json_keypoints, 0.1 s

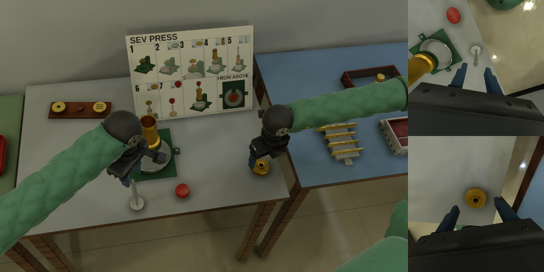R 544 -260 60, 0 0 -100, -4 -100 0, 80. L 621 148 189, 0 0 -100, -51 86 0, 40. Camera 139 275 1085, 46 -33 -82, -51 -86 6
{"right": {"points": [543.7, -259.8, 179.5, 545.5, -209.7, 59.6, 541.6, -309.7, 59.5]}, "left": {"points": [620.9, 147.7, 309.1, 605.7, 173.8, 189.2, 635.9, 122.3, 189.0]}}

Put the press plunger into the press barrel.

{"right": {"points": [543.9, -259.9, 179.4, 545.6, -209.7, 59.5, 541.8, -309.8, 59.4]}, "left": {"points": [619.9, 148.2, 289.8, 604.8, 174.2, 169.9, 635.0, 122.7, 169.8]}}
